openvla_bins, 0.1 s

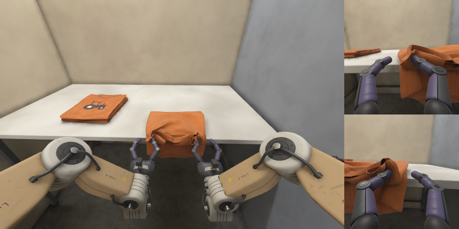R 142 121 565, -1 -74 67, 100 -1 1, 42, tips 0 -30 146, 0 29 147. L -114 116 569, -1 -74 67, 100 0 1, 42, tips 0 30 146, 0 -29 147. Base. Head 0 31. Camera 1218, 0 -85 -53

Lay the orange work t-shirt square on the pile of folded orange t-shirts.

131 128 127 123 129 128 84 128 128 128 128 128 128 125 129 127 123 128 128 85 128 128 128 128 128 128 128 128 128 128 128
